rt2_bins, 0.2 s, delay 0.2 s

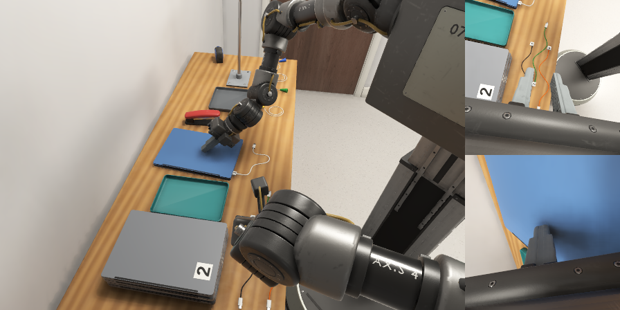R 330 -577 30, 64 -34 -69, -61 32 -72, 0. L 453 -117 248, -45 -46 -77, -71 71 0, 26. Camera 696 114 794, -40 -57 -72, -82 58 0

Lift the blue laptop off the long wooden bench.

0 109 144 128 128 128 128 255 128 128 128 128 128 128 194
